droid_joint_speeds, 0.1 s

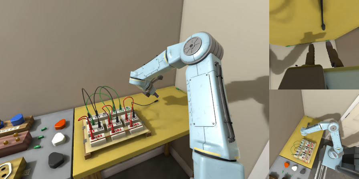R joints 39 38 49 101 -103 89 -84, 582 -183 73, 11 -67 -73, 99 16 0, 30. Torso joints 349. Camera 0 198 426, 84 -35 -41, -39 -92 -4

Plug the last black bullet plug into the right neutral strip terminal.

[-0.18, 0.14, -0.22, 0.00, -0.35, -0.05, 0.16, 0.59, -0.002]
